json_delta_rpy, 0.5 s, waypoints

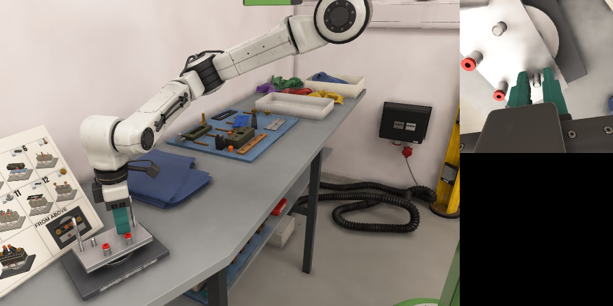R 684 408 925, 0 0 -100, 78 -62 0, 19. Base. Camera 139 822 1397, 47 -77 -42, -86 -51 -3

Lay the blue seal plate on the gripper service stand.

{"arm": {"position": {"x": -0.3, "y": -0.9, "z": 111.0}}}
